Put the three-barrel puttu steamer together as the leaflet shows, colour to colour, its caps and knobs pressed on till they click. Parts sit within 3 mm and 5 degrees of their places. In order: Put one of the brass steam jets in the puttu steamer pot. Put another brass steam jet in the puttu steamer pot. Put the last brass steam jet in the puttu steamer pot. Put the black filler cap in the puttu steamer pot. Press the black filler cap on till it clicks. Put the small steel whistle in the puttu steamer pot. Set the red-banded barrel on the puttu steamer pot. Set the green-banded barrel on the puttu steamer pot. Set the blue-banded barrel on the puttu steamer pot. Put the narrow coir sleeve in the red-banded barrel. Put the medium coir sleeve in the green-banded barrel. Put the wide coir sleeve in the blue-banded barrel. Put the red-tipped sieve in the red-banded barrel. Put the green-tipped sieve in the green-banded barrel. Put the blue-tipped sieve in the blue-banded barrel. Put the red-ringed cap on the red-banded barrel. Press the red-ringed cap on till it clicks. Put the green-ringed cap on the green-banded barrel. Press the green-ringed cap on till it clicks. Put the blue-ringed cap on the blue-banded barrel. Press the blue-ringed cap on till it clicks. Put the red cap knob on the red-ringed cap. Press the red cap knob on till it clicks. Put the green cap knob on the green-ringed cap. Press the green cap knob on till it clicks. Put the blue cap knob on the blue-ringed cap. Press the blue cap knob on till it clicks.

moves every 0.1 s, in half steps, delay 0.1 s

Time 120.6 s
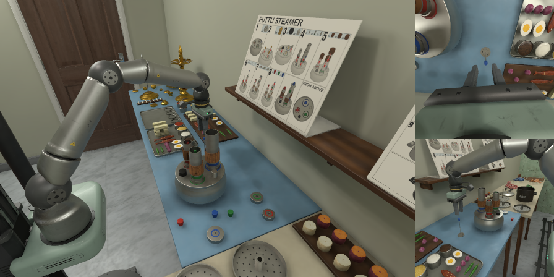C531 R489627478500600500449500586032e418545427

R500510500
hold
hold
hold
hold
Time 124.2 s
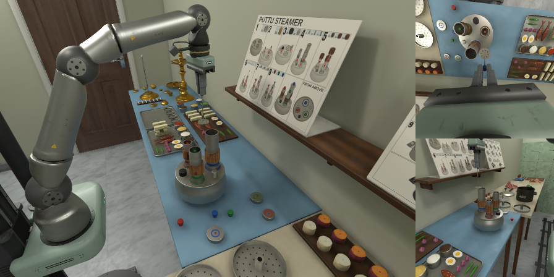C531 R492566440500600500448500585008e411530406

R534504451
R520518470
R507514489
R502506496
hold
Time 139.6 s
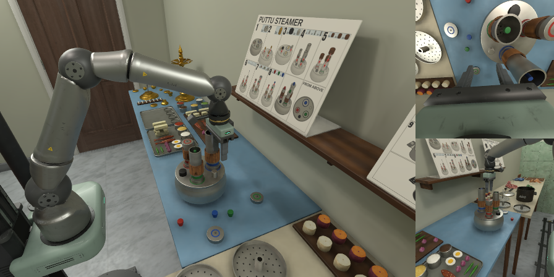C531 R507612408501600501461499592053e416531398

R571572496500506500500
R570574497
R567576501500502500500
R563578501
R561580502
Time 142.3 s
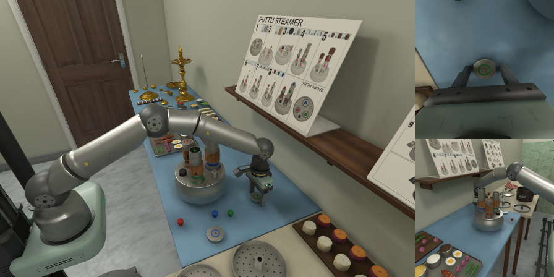C531 R540664408500600500465500594069e456572403

R500500500500500500460
R500500500500500500490
R500496500500500500490
R500476500500500500490
R496452500
R482426501
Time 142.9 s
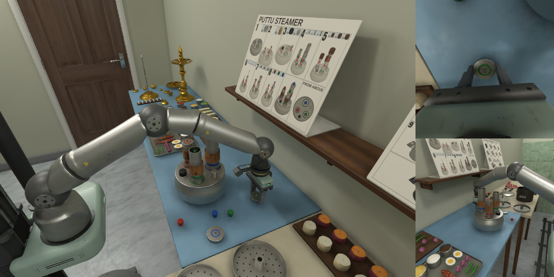C531 R540662408500600500465500594050e455571403

R468408500e461438504
R456402500e449430504
R447406500e443426501
R440410500
R435412498
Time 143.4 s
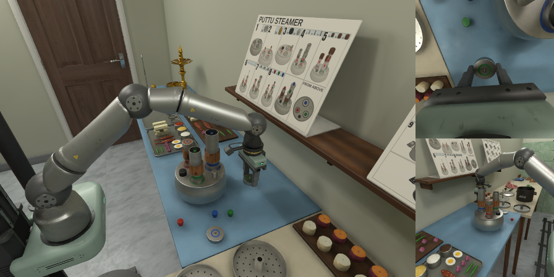C531 R531638408500600500465500594050e444554403

R431416500
R429418501
R425420502
R425422502
R423424502
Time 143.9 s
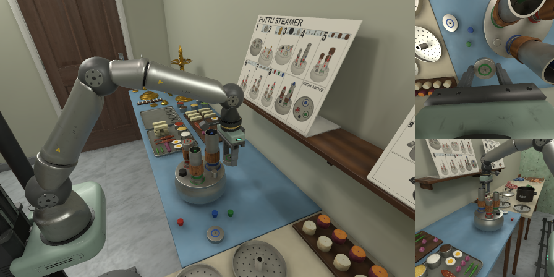C531 R511614408500600500465500594050e423535400

R419430507
R415446512
R416464514
R438492512
R463516507
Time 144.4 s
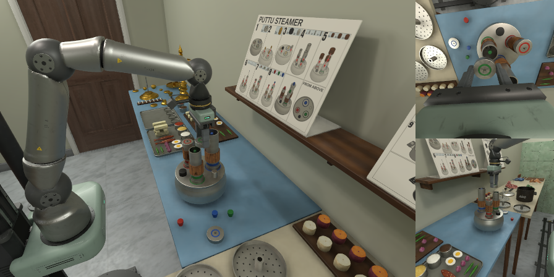C531 R488597411500600500465500594050e401523393

R486518503
hold
hold
R500500500
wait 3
R500510500
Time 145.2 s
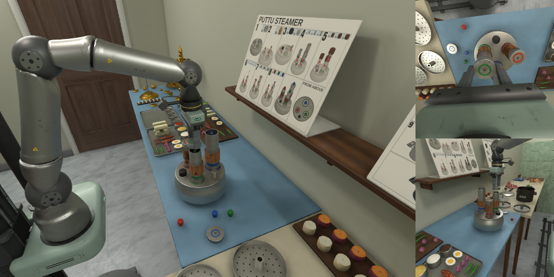C531 R483600412500600500465500594050e397522391

R500520500
R500522500
R500518500
R500518500
R500516500
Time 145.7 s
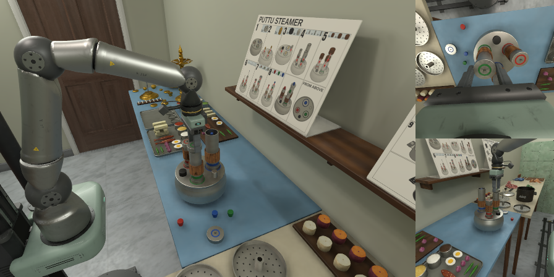C531 R483604412500600500465500594050e398523392

R500514500
R500512500
hold
R500502500
hold
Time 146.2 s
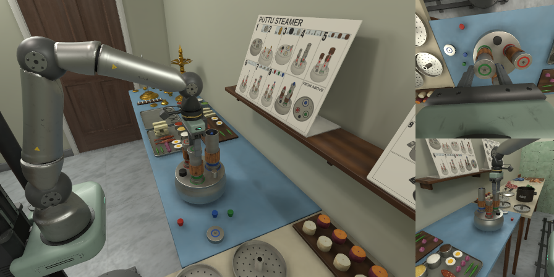C531 R483608412500600500465500594050e399523392

hold
R500500500500500500510
R500500500500500500509
hold
hold
R500494500
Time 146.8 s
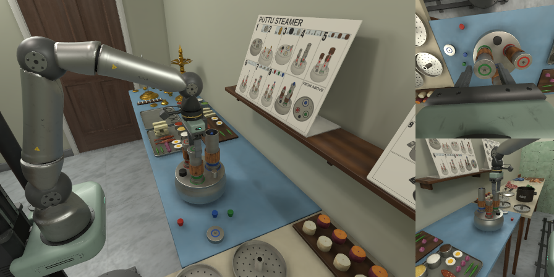C531 R483608412500600500465500594059e399523392

R500480500
R500476500
R500484500
R500492500
hold
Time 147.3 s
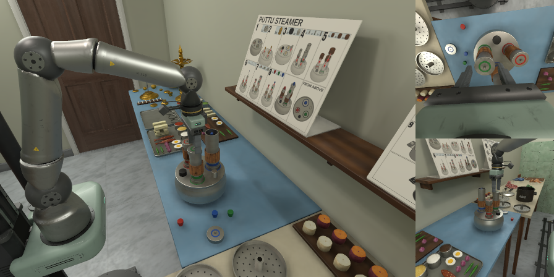C531 R483604412500600500465500594059e398523392

R500500500502500499500
R500500500502500499460
R500500500500500500460
R500500500500500500462
hold
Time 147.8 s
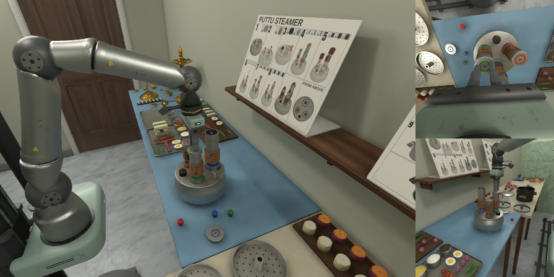C531 R483603412500600500465500594019e398522391

hold
hold
R500502500
R500510500
R500518500
R500520500
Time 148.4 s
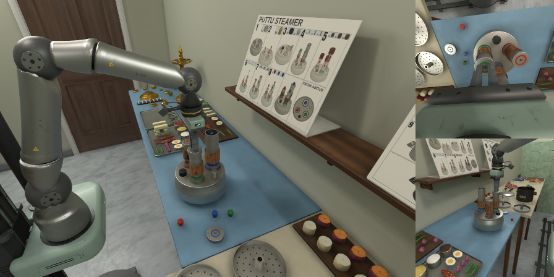C531 R483605412500600500465500594013e398522391

R500522500
R500528500
R500532500
R500534500
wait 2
R500512500
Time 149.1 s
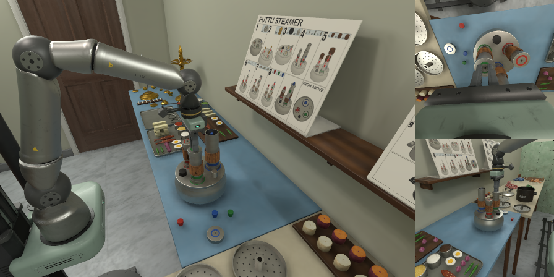C531 R483605412501600501465500594013e398522391

R502490499
R505468488
R509456472
R518484443
R528520420500500500540
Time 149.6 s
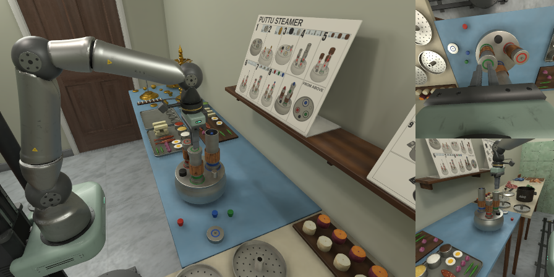C531 R484599409500600500465500594013e397522390

R533544412500500500540
R532554415500500500540
R530562419500500500523
R525570423
R522580434e550520506
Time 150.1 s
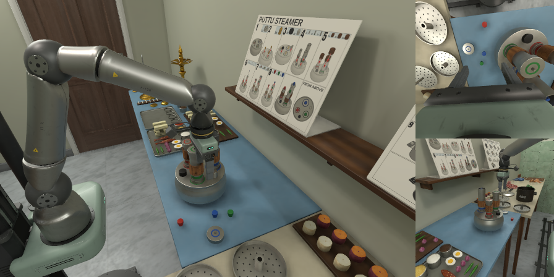C531 R492611386500600501465499594076e406525388

R521586444
R516594456
R512598465
R509600476
R505596485
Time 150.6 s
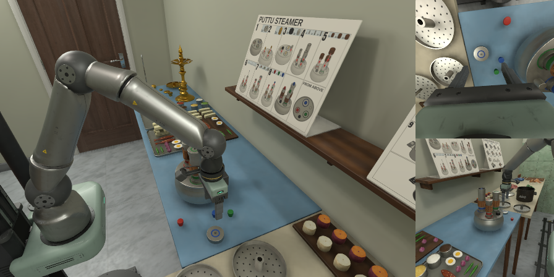C531 R497636371500600501465499594076e421532389

R502576492
R501550497
R500524500
R500508500
hold
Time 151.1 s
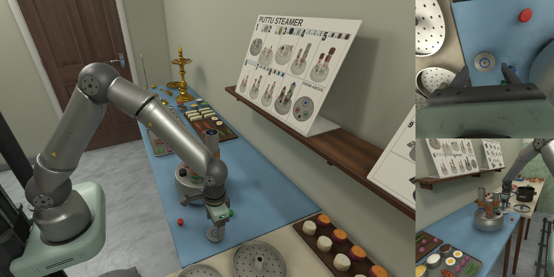C531 R498654369500600501465499594076e431538388

R500500500
hold
R500500500500498500500
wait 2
R500508500
R500520500498502501500
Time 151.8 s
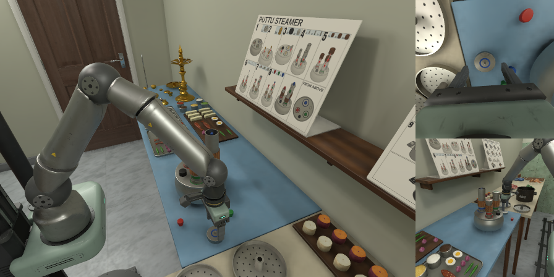C531 R498654369500600501464500593076e431538388

R498532501
R499538503
R500532500
R500522500
R500512500
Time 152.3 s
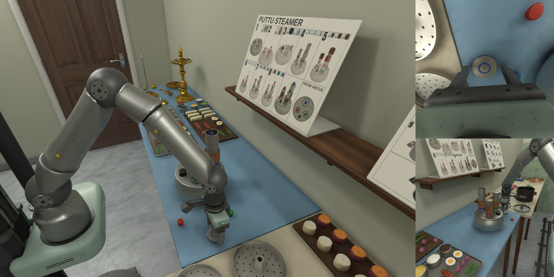C531 R498662369499600500465500594076e435542389

hold
hold
R500500500500500500460
R500500500500500500460
R500500500500500500460
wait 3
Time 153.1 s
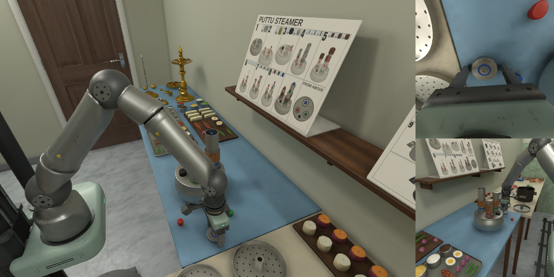C531 R498664369500600500465500594073e436542389

R500500500500500500460
R500500500500500500490
R500496500500500500490
R500478500500500500490
R500454500
R500424504
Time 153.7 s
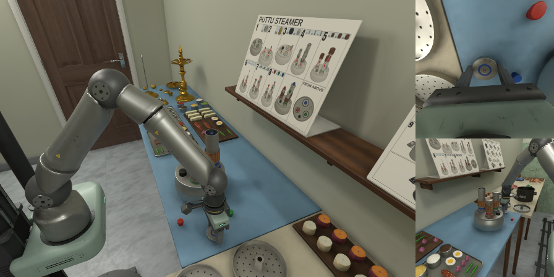C531 R498662369500600500465500594057e435541389

R500402509
R500394516
R500394523
R500398532
R500402539
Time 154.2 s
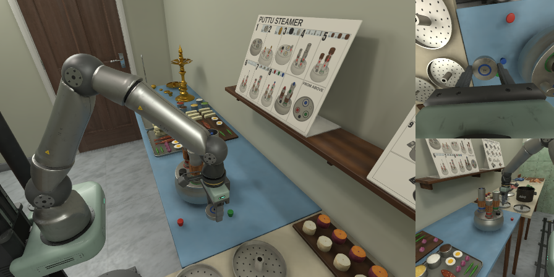C531 R498635372500600500465500594057e421532389

R499408551
R501412562e468488516
R500420572
R500430581
R501438587
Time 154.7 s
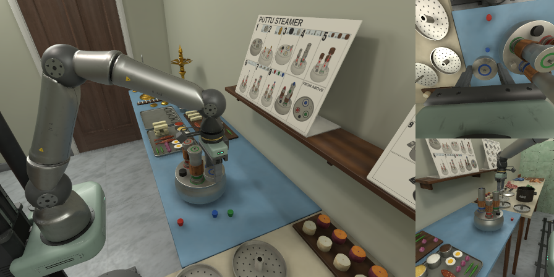C531 R498610388500600500465500594057e411527392

R500446592
R499452595
R500456597
R499464599
R499474595
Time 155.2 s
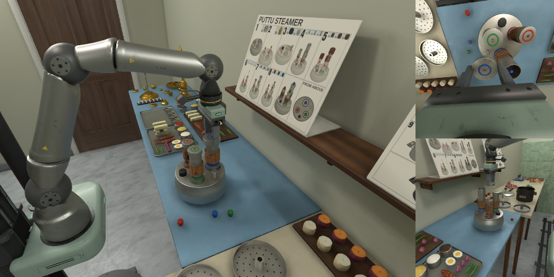C531 R498595414500600499465500594057e410528398

R500494569
R501512543
R500514521
hold
R499502498
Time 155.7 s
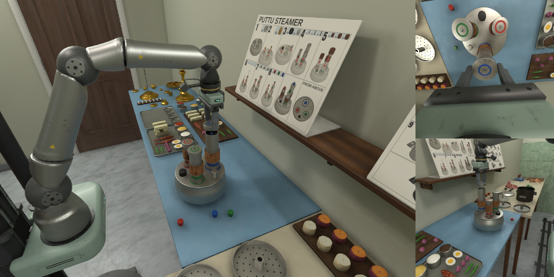C531 R498593430499600499465500594057e412530404

hold
hold
hold
hold
R502508499
R502518499
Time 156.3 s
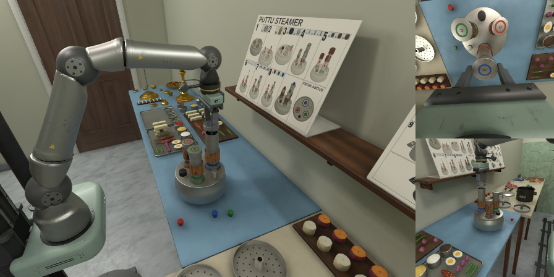C531 R498594430500600500465500594057e412530404

R500522500
R500520500
R500516500
R500516500
R500514500
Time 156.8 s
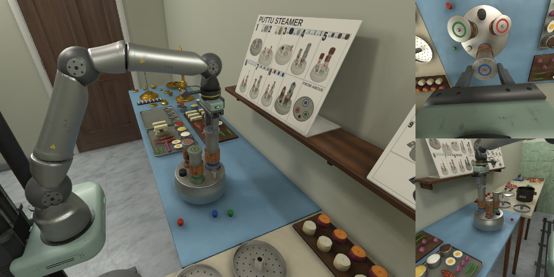C531 R498599430500600500465500594057e412531404

R500512500
R500508500
R500502500
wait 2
R500500500500500500510
R500500500500500500509
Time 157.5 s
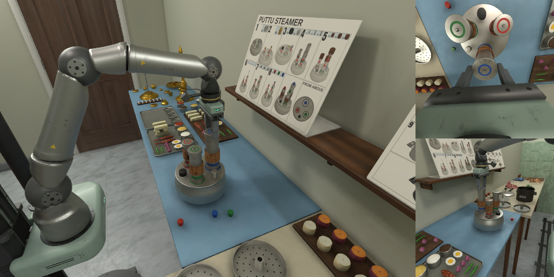C531 R498601430500600500465500594057e413531404

hold
hold
R500494500
R500482500
R500476500
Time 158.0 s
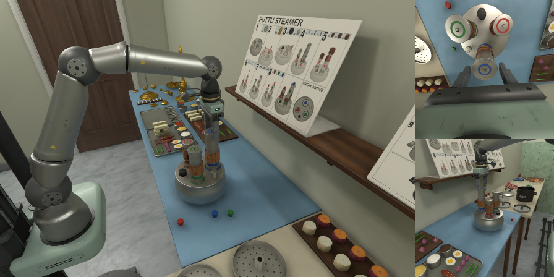C531 R498600430500600500465500594066e413531404

R500482500
R500492500
hold
hold
R502500499501500497460
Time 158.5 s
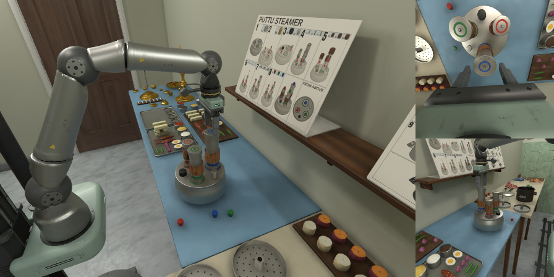C531 R498597430500600500465500594066e412531404

R500500500501500497460
R500500500500500500461
R500500500
R500502500
R500508500
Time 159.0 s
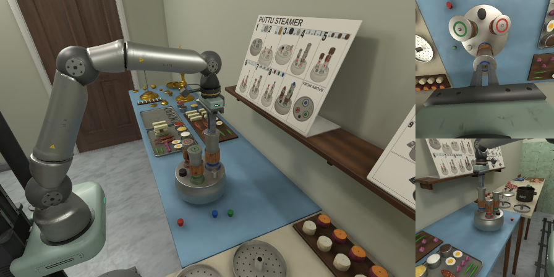C531 R498597430500600500465500594012e412530404

R500518500
R500520500
R500522500
R500528500
R499532498
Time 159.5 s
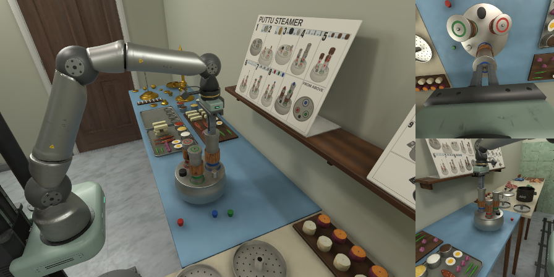C531 R498599430501600500465500594012e412530404

hold
hold
R500514500
R498492497
R492468486
R482450473
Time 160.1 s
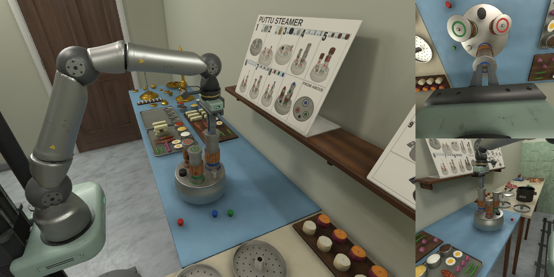C531 R498598430500600500465500594012e412530404

R467468447
R455494425
R447510415
R447522415500500500528
R448532417
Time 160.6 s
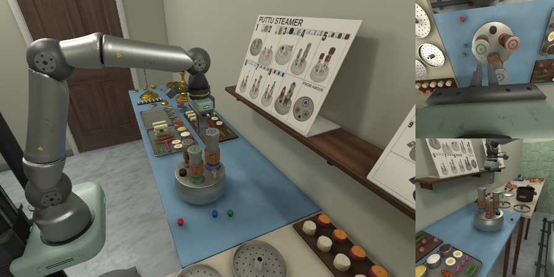C531 R488593414501600500465500594012e400524393

R452538419
R456550426
R460564433
R464576445
R471584454
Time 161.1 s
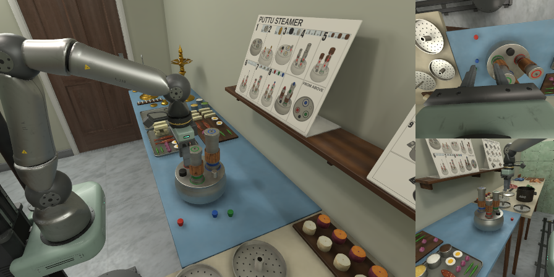C531 R475606393501600500465500594040e389520383

R478590462
R483596470
R485598478
R489600485
R494596490e560520532
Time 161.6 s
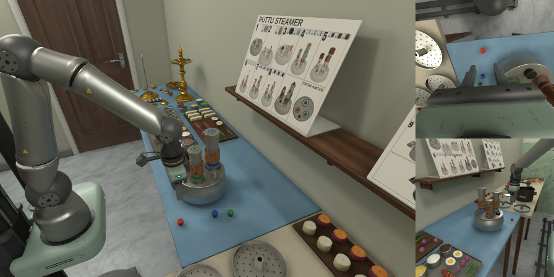C531 R469632383500600500465500594040e394521384

R498592492
R498572497
R499546498
R500522500500498500500
R500508500
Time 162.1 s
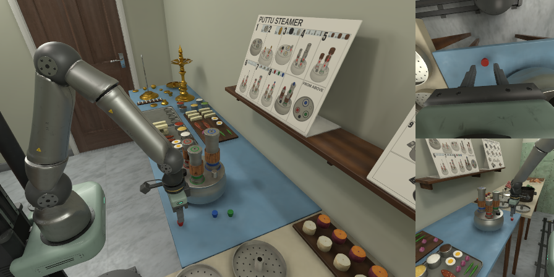C531 R468653381500600500465500594040e409526391

hold
hold
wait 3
R500508500
R501518502500502500500
R501528502
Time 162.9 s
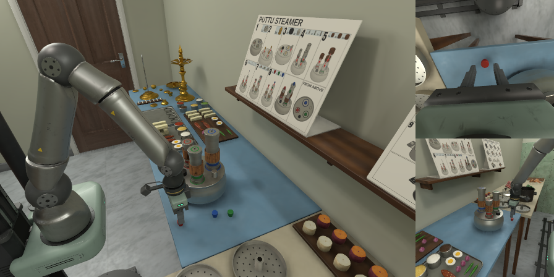C531 R468655381500600500464500593040e410527391

R500532500
R500528500
R500518500
R498510501
R500504500
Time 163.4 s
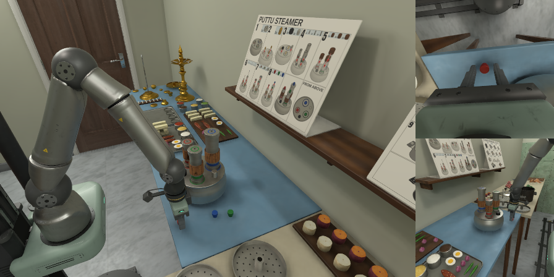C531 R468662381500600500465500594040e416530392

hold
R500500500500500500460
R500500500
hold
hold
